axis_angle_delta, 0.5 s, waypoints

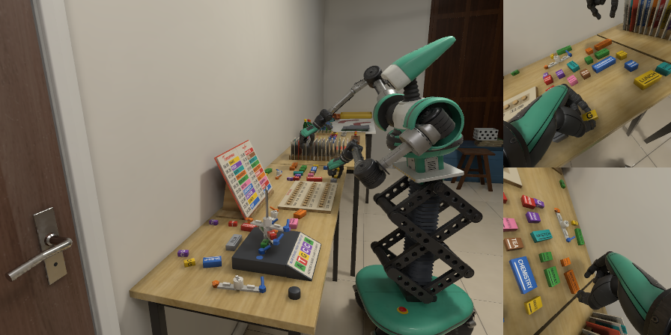R 463 -492 136, 11 -32 -94, 95 30 1, 16, tips 15 25 124, 16 69 125, 6 43 74, -10 40 66, -21 39 59. L 321 -259 18, -14 -34 -93, -92 40 -1, 5, tips 15 -32 125, 15 -62 126, 6 -44 74, -10 -40 66, -21 -39 60. Base. Camera 647 1451 519, 7 -97 -25, -100 -7 -4

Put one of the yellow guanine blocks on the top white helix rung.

right position: 0.0 0.0 0.0; gripper: 1.7; thumb: 0.0 0.0 0.0; index: 0.0 -0.1 0.0; middle: 0.0 0.0 0.0; ring: 0.0 0.0 0.0; little: -0.1 0.0 0.0
left position: 2.3 5.1 4.5; rotation: 0.01 -0.02 1.00 4.1; gripper: 0.0; thumb: 0.1 -1.3 -0.5; index: 0.2 1.2 -0.4; middle: 0.0 0.0 -0.6; ring: 0.0 0.0 -0.5; little: 0.1 -0.1 -0.5
base: 0.0 0.0 0.0
